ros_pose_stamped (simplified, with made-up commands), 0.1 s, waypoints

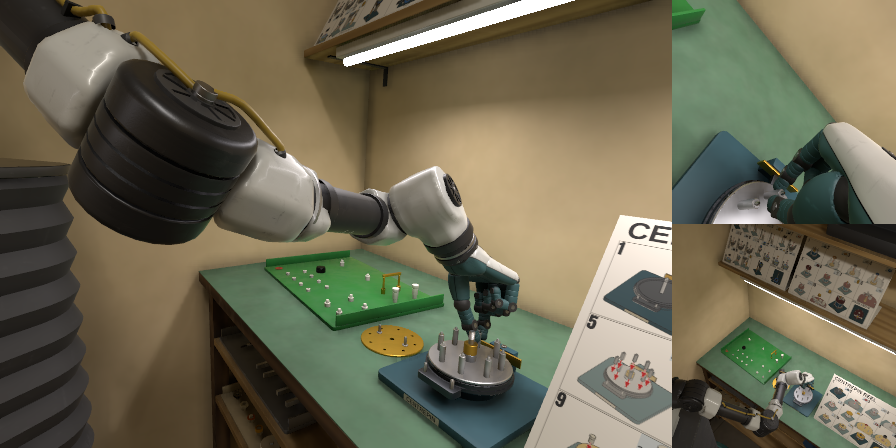R 384 -645 74, -10 -17 -98, 87 -50 0, 0, tips 15 38 124, 16 56 126, 7 45 64, -10 42 58, -22 41 53. Base. Camera -167 -672 323, 89 42 -19, 44 -90 4
pose: {position: {x: 0.3843, y: -0.6446, z: 0.0736}, orientation: {x: 0.861, y: 0.498, z: -0.085, w: 0.051}}
gripper: {position: 0.0000}
thumb: {thumb_x: 0.0148, thumb_y: 0.0377, thumb_z: 0.1244}
index: {index_x: 0.0160, index_y: 0.0562, index_z: 0.1255}
middle: {middle_x: 0.0068, middle_y: 0.0450, middle_z: 0.0643}
ring: {ring_x: -0.0103, ring_y: 0.0416, ring_z: 0.0578}
little: {little_x: -0.0216, little_y: 0.0409, little_z: 0.0525}
base: {forward: 0.0000, left: 0.0000, turn_left: 0.000}

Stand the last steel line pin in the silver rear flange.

pose: {position: {x: 0.3841, y: -0.6445, z: 0.0726}, orientation: {x: 0.861, y: 0.497, z: -0.093, w: 0.053}}
thumb: {thumb_x: 0.0148, thumb_y: 0.0357, thumb_z: 0.1244}
index: {index_x: 0.0160, index_y: 0.0582, index_z: 0.1255}
middle: {middle_x: 0.0068, middle_y: 0.0449, middle_z: 0.0641}
ring: {ring_x: -0.0097, ring_y: 0.0411, ring_z: 0.0579}
little: {little_x: -0.0210, little_y: 0.0404, little_z: 0.0528}
base: {forward: -0.0004, left: 0.0001, turn_left: -0.001}
